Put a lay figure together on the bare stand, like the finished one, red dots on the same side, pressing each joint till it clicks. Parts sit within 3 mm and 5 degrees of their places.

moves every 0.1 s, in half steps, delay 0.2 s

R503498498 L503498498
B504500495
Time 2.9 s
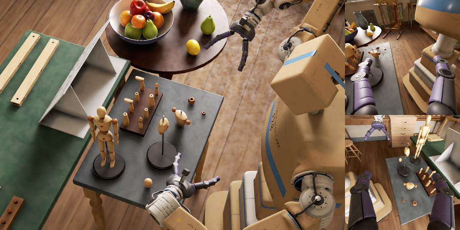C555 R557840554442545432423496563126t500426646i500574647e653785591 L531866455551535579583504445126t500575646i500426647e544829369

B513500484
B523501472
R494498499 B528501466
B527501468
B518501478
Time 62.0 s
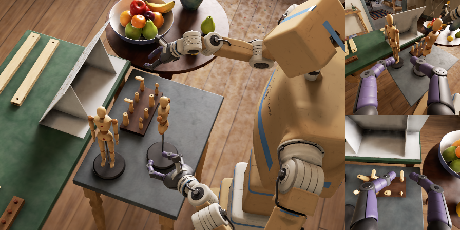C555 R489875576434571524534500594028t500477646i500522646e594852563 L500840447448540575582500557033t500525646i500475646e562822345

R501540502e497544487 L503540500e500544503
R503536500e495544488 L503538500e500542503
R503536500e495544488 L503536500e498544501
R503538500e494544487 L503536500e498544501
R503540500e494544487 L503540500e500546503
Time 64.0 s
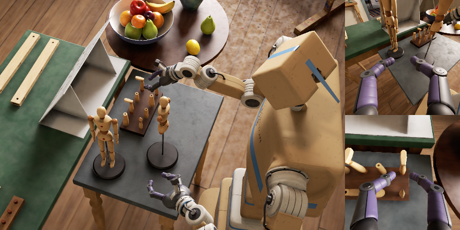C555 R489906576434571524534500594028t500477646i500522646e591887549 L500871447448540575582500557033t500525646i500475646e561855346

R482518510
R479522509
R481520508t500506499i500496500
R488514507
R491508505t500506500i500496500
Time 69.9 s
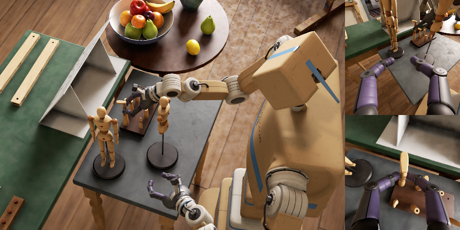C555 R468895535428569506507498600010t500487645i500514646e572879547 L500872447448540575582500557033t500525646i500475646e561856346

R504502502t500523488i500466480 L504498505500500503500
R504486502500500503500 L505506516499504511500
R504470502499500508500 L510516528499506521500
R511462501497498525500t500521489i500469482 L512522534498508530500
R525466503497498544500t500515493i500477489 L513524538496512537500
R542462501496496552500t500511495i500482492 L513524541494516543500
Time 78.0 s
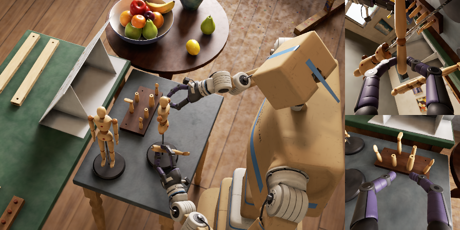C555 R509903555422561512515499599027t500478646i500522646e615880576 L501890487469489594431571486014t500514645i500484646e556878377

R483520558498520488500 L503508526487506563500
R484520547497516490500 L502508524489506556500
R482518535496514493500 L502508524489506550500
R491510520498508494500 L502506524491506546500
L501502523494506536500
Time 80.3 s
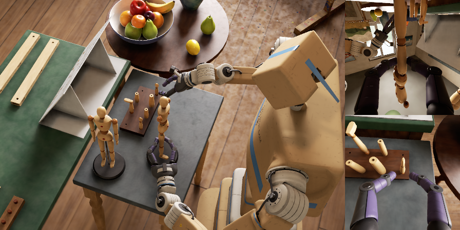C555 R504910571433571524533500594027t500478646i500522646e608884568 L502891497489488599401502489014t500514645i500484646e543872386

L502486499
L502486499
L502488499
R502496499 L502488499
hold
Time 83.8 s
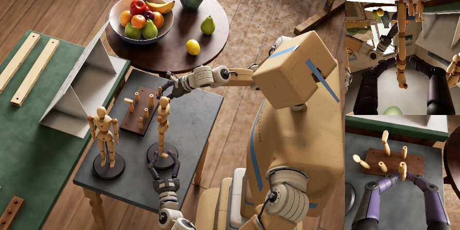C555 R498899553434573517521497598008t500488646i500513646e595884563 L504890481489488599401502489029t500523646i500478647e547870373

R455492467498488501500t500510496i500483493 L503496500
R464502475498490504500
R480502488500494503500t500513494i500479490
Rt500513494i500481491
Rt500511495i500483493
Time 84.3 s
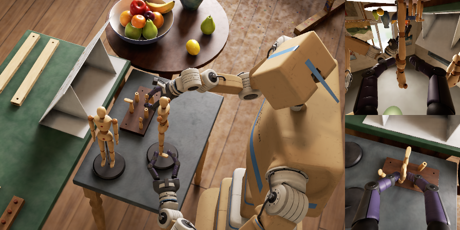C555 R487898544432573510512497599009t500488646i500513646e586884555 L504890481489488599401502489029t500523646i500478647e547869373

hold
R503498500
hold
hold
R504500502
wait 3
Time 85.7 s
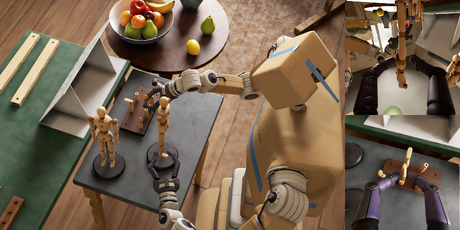C555 R487899545431571509512498599009t500488646i500513646e588885557 L504890481489488599401502489029t500523646i500478647e547869373

R503508500
R503508500
R503508500
R501508502
R502506499t500512494i500481491
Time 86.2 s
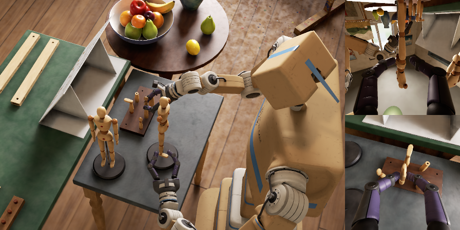C555 R487902545431571509512498599009t500488646i500513646e589884558 L504890481489488599401502489029t500523646i500478647e547869373

R502506499t500515493i500477489
R501504502t500517492i500474487
Rt500519490i500471484
Rt500522489i500468482
R503494500498500501500t500524487i500465479 L502494499503498487500
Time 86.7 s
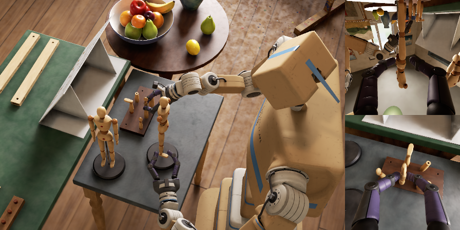C555 R487903545430571509512499599008t500488645i500513646e589884558 L504890481489488599401502489029t500523646i500478647e547869373

R503476500498500504500 L503486495506496467500
R509464495495498512500t500521489i500468482 L505482493508496450500e517506486
R521468491487496526500t500515493i500476488e551514492 L505482491510496440500e520508486
R536478484482494535500t500511495i500482492e583514507 L504482492514496435500e527512488
R551480477482492538500t500514494i500478490 L505480493519496428500e529514492
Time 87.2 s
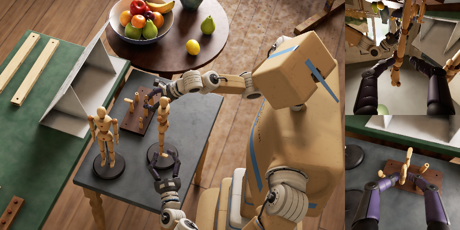C555 R488898544426567506510503599008t500488645i500513646e595886556 L504888480483488598406531487029t500523646i500478647e551871370

R565480465485488541500t500517492i500475487 L505476491520496424500
R577482455486486543500t500520490i500472484 L505472488522498423500
R586482447487484544500t500522489i500469482 L504466486522500423500
R590482442491482546500t500524487i500466479 L504460483523500427500
R590482436494480546500 L505456481522500433500
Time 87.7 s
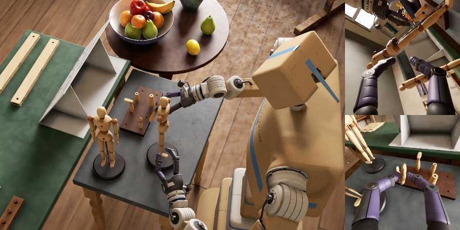C555 R504892534407536489496519598008t500488645i500512646e626885557 L504882477471487595449586496029t500523646i500478647e559874366

R589480435497480547500 L504454479521500437500
R584478429504478549500 L505452481520500442500
R577474424511476551500 L503454482518500452500
R558468419520474553500 L500458487516498456500
R530456413533474559500 L497466500514498460500
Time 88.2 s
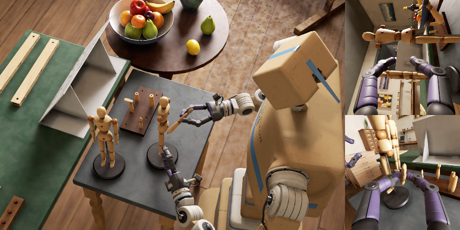C555 R527886516405495470470513595007t500488645i500512646e647877556 L505870472463490592507599514029t500523646i500478647e564872361

R494446420540476558500 L497478505511498473500
R460442435545480551500 L498488504
R439444451544486539500
R431446463543490530500 L503496500500500500500
R438450471538494521500
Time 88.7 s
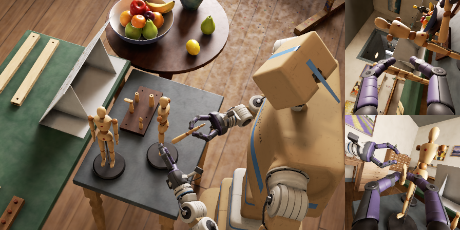C555 R527872495423467445457464583007t500488645i500512646e628884561 L504864471460491591531592523029t500523646i500478647e564872361

R444454473534496513500
R459458472530496509500
R477462472527496504500
R492472478521498501500
R500486490t500521489i500469482
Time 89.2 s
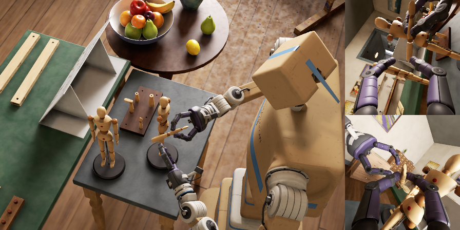C555 R512861487431475432460434564007t500488645i500512646e608886563 L504864471460491591531592523029t500523646i500478647e564872361

R502494499t500515493i500477489 L503498500
Rt500510496i500484493
hold
hold
hold
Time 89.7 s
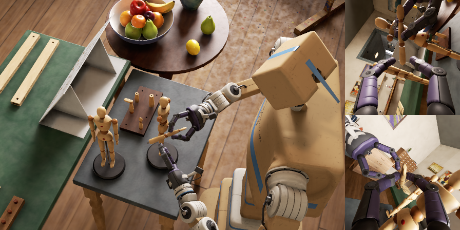C555 R512859484431480430460430559008t500488646i500513646e606886564 L504864471460491591531592523029t500523646i500478647e564872361

hold
L503498503
hold
hold
hold
L496494511498502501500
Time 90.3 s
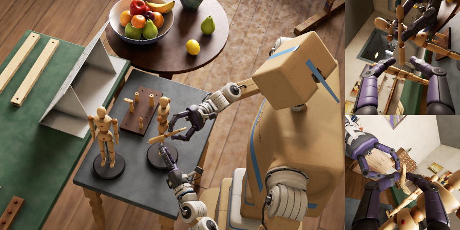C555 R512859485431480430460430559009t500488646i500513646e606886564 L504864472460491591531592523029t500523646i500478647e564872361

L491490523496502501500
L488490530
L490494529t500494500i500505500
L493496524
L496496517t500494500i500505500
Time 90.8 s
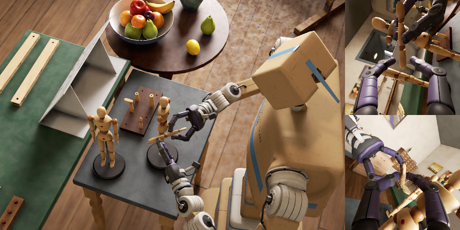C555 R512859485431480430460430559009t500488646i500513646e606886564 L501863477461492592531593521027t500522646i500478647e559874366

L499496508t500494500i500505500
Lt500495500i500505500
Lt500494500i500505500
Lt500495498i500508497
Lt500485492i500522489
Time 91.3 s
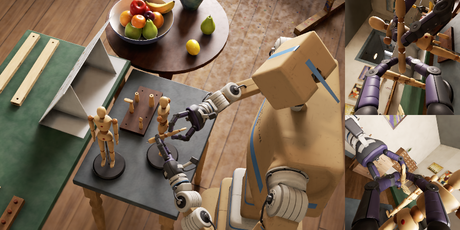C555 R512859485431480430460430559009t500487646i500513646e606886564 L500863480460493592531593521014t500514647i500484647e558874368

Lt500477487i500534480
Lt500475486i500535479
Li500535479
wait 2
Rt500506498i500492497
Rt500501500i500499500
Rt500498500i500502500
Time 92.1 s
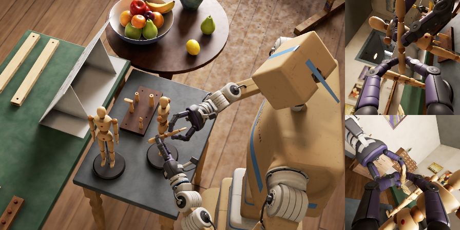C555 R512859485431480430460430559009t500487646i500513646e606886564 L500863480460493592531593521010t500512645i500486646e558874368

Rt500496500i500504500
Rt500492500i500507500
Rt500492500i500507500
Rt500495499i500504500
hold
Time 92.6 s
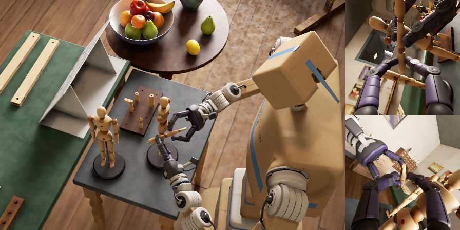C555 R512859485431480430460430559022t500481646i500519646e606886564 L500863480460492592531593521010t500512645i500486646e558874368

hold
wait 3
R517502514i500501500
R531506532
R537510545496496495500
R532516551494494489500t500500501
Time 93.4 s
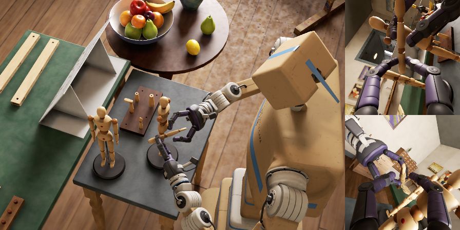C555 R514859487431480430460430559028t500477645i500522646e610885567 L500863479461492592531593521010t500512645i500486646e558874368

R515524563492492484500
R494532572492492478500 L501498502498500504500
R478538577494492471500 L502498506491498520500
R468540581497492468500 L502500509483498540500
R456544582499492467500 L502498509479496553500
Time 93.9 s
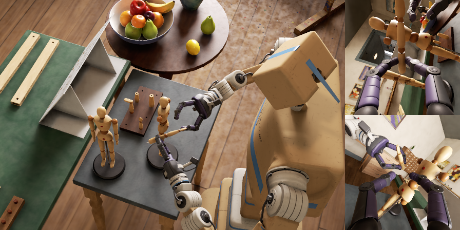C555 R517867504433487427446441560028t500477646i500522646e614876582 L500863480461493592527594519010t500512645i500486646e558874368

R449548583502494465500 L504498507475496562500e487492500
R445546578504496463500 L505500509474496566500e483490498
R441546577506498464500 L504500507472496570500e484492503
R441548574506500464500 L502500509471496572500
R442548571508502462500 L502500512471498575500
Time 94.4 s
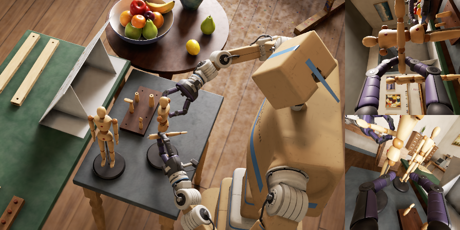C555 R504881526437508423426462556028t500477646i500522646e602866593 L501863483462492592473596498010t500512645i500486646e555873369

R442548568511506463500 L502500512473498574500
R444548567512508464500 L502502512476496572500
R450546559511508466500 L502502512479496566500
R458542553510508468500 L500500513481498562500
R464536545511510473500 L502502512483498555500
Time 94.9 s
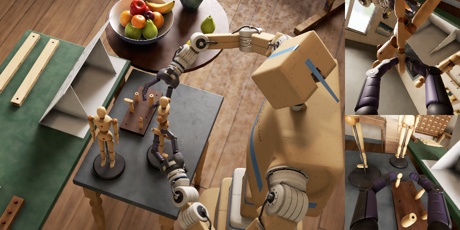C555 R488895546441534427419485557028t500477646i500522646e582858594 L501864486465490593420554476010t500512645i500486646e551872371

R468532537511512476500 L502502512487498550500
R472532526512514477500 L500502513489498543500
R477528516512514480500 L500500513491500536500
R488516507 L502498506495500522500
hold
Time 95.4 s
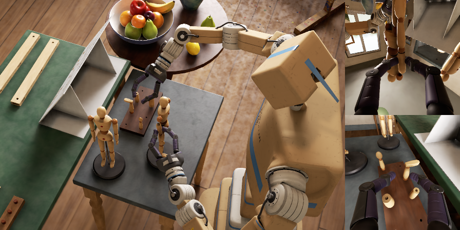C555 R478907556445554436424499565028t500477646i500522646e568852589 L500866491469487594405508470010t500512645i500486646e548871374

R503496497502500499500
hold
R502496496
hold
hold
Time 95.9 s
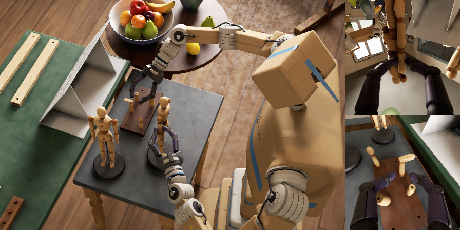C555 R477908557446557438425500566028t500477646i500522646e567851589 L500865491470486594405502470010t500512645i500486646e548871374

R502496496
R502496493 L502498496
hold
hold
hold
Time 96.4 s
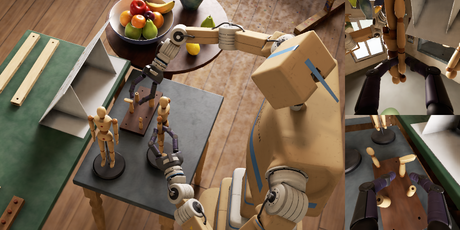C555 R477908556446557438425500566028t500477646i500522646e567852589 L500866491470486594405502470010t500512645i500486646e548871374

L502494499
L500492497
L500490497
L500488497
L503486497
L503486497
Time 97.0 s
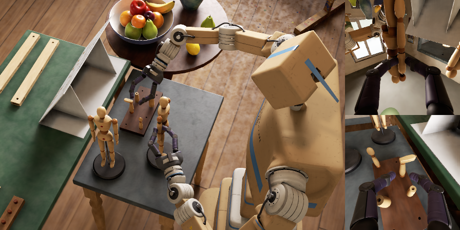C555 R477908557446557438425500566028t500477646i500522646e567852589 L500864491470486594405502470010t500512645i500486646e547870374

L502486499
L502486499
L502488499
L502488496
L503486497t500477488i500536478
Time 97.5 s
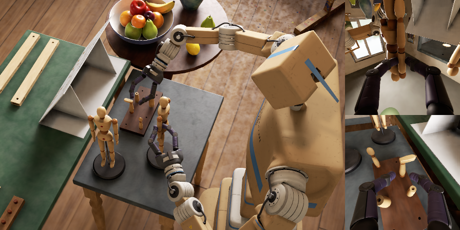C555 R477908557446557438425500566028t500477646i500522646e567852589 L500862491470486594405502470010t500512645i500486646e547870373

hold
hold
hold
R497502490500502500500 L502494499t500488495i500520491
R489510480 L500498497503500500500t500501500i500501500
R487514477 Lt500502500i500498500
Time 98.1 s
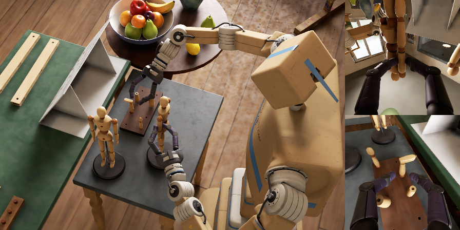C555 R477908557445557438425500566028t500477646i500522646e567852588 L500861491470487594405502470010t500512645i500486646e547870373

R488514479t500506500i500496500 Lt500503500i500496500
R489510483 Lt500508500i500493500
R493504488t500506500i500496500 L503502497t500509500i500493500
R496500493t500506500i500496500 L507500486t500506500i500496500
R502498496t500506500i500496500 L511496473t500502500
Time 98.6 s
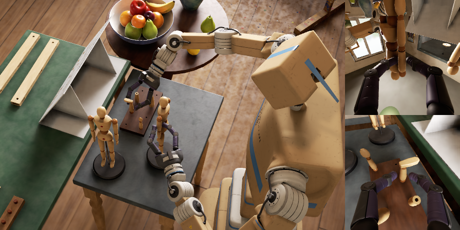C555 R473912552445557439425500567020t500483646i500519646e562852583 L500861491470485594405502470023t500520646i500480647e547870373

Rt500506500i500496500 L514498460
Rt500505498i500494498 L517504455
Rt500513493i500479491 L516506453e514484460
Rt500521488i500467482 L514504460
Rt500523486i500464479 L510502471
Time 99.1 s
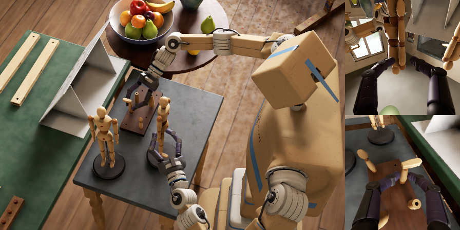C555 R473913551445557439426500567012t500488646i500517647e562853583 L503861482470486594405502470030t500523646i500477647e551867364

Rt500524487i500464479 L508500481
Rt500523487 L504498489
hold
hold
hold
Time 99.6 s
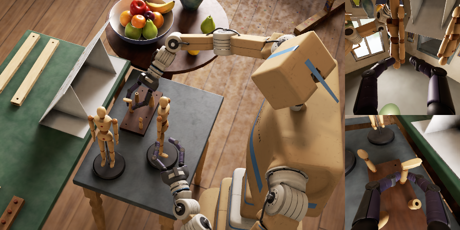C555 R473913551445557439426500567009t500490645i500516646e562853583 L505862476470486594405502470030t500523646i500477647e553865360

L504498499
hold
R504496499
hold
hold
hold
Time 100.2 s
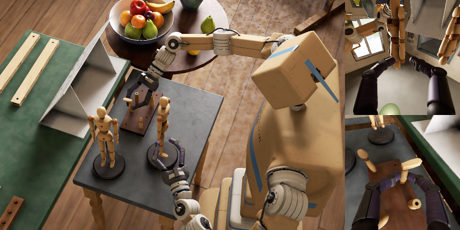C555 R473913551445557439426500567009t500490645i500516646e562853583 L505862476470486594405502470030t500523646i500477647e553865360

R502480499
R502464499501502502500
R503470497505506503500
R504482499507510505500
R503484497508514506500
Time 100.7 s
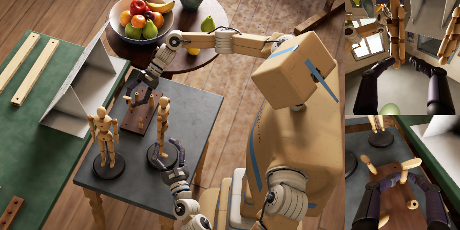C555 R472908551443558441427498568009t500490645i500516646e565853586 L505862476470486594405502470030t500523646i500477647e553865360

R503484497512518508500
R502484496514524511500
R501482494517532514500e543528506
R501480489517542514500
R507478486515550516500
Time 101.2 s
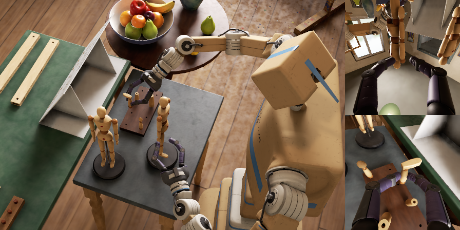C555 R472905551429558461443483580009t500490645i500516646e577860589 L505862476470486594405502470030t500523646i500477647e553865360

R517474486510554512500
R528470487503554510500
R540466495494554508500
R551464505487548503500e516518485
R555464514483540501500
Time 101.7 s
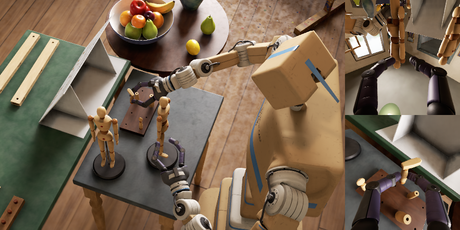C555 R477897550415552503488476596009t500490645i500516646e586871583 L505862476470486594405502470030t500523646i500477647e553865360

R556466521483536501500
R552474525484532500500
R542482525486526499500
R526490520489520496500
R515498511495514497500
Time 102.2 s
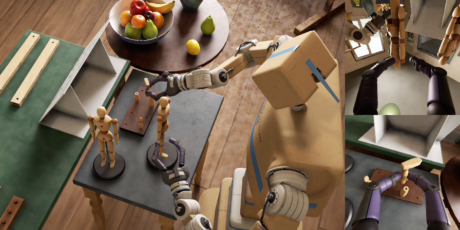C555 R491890556419555520519492598009t500490645i500516646e588869586 L505862476470486594405502470030t500523646i500477647e553865360

R506500508499508498500
hold
hold
Rt500522488i500464478
hold
R502500499
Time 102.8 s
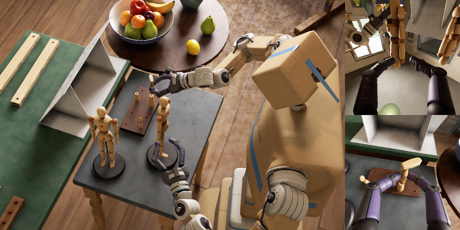C555 R493891558421557524525494597009t500490645i500515646e585866588 L505862476470486594405502470030t500523646i500477647e553865360

R502504499500500503500e497494505
R502506499
R502506499
R505508496
R505508496
R503508497
